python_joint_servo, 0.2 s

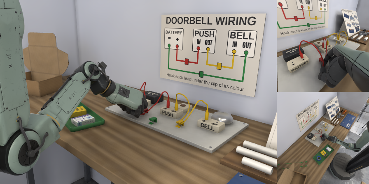R joints -22 -8 121 -34 -77 91, 557 81 23, 50 28 -82, 49 -87 1, 0, tips 23 45 128, 26 62 130, 8 53 79, -14 50 70. Torso joints 641. Camera -110 -547 377, 71 65 -29, 67 -74 0
arm.servo_j([-0.383, -0.135, 2.120, -0.589, -1.341, 1.591])
arm.gripper.move(0.000)
arm.move_thumb(0.023, 0.045, 0.128)
arm.move_index(0.026, 0.062, 0.130)
arm.move_middle(0.008, 0.053, 0.079)
arm.move_ring(-0.014, 0.050, 0.070)
torso.move(0.641)

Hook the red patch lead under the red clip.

arm.servo_j([-0.299, -0.121, 2.150, -0.427, -1.334, 1.284])
arm.move_thumb(0.023, 0.051, 0.126)
arm.move_index(0.027, 0.055, 0.126)
arm.move_middle(0.008, 0.053, 0.076)
arm.move_ring(-0.014, 0.051, 0.068)
